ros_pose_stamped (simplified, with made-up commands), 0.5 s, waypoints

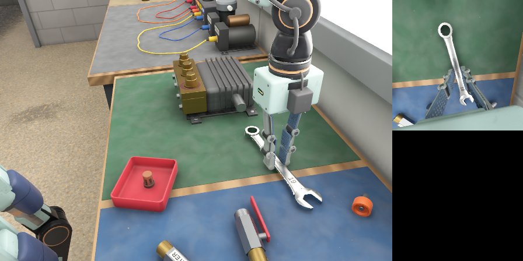R 554 -354 875, -1 0 -100, 98 -22 -1, 20. Base. Camera 200 -681 1275, 39 71 -58, 86 -51 -6
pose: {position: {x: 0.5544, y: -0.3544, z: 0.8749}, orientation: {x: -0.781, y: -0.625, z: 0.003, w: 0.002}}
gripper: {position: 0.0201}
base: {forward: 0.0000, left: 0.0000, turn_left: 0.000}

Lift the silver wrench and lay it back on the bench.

pose: {position: {x: 0.4913, y: -0.2669, z: 0.9312}, orientation: {x: -0.575, y: -0.818, z: 0.002, w: 0.000}}
gripper: {position: 0.0002}
base: {forward: 0.0001, left: 0.0000, turn_left: 0.000}
